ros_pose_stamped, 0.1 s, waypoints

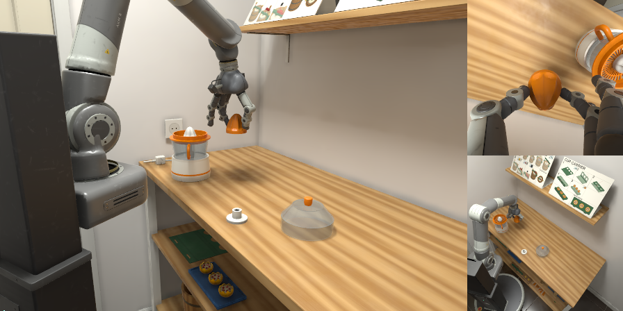R 587 -80 228, 19 -4 -98, 20 98 0, 56, tips 0 -41 176, 30 94 176, 0 38 178, -30 95 176. Camera -436 -673 434, 83 49 -26, 51 -86 1
pose: {position: {x: 0.5872, y: -0.0798, z: 0.2284}, orientation: {x: 0.099, y: 0.990, z: -0.010, w: 0.098}}
gripper: {position: 0.0556}
thumb: {thumb_x: 0.0000, thumb_y: -0.0412, thumb_z: 0.1758}
index: {index_x: 0.0303, index_y: 0.0943, index_z: 0.1762}
middle: {middle_x: 0.0000, middle_y: 0.0376, middle_z: 0.1779}
ring: {ring_x: -0.0303, ring_y: 0.0948, ring_z: 0.1760}

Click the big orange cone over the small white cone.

pose: {position: {x: 0.5870, y: -0.0024, z: 0.2448}, orientation: {x: 0.082, y: 0.992, z: -0.005, w: 0.095}}
gripper: {position: 0.0406}
thumb: {thumb_x: 0.0000, thumb_y: -0.0269, thumb_z: 0.1729}
index: {index_x: 0.0303, index_y: 0.0942, index_z: 0.1762}
middle: {middle_x: 0.0000, middle_y: 0.0164, middle_z: 0.1730}
ring: {ring_x: -0.0303, ring_y: 0.0949, ring_z: 0.1760}
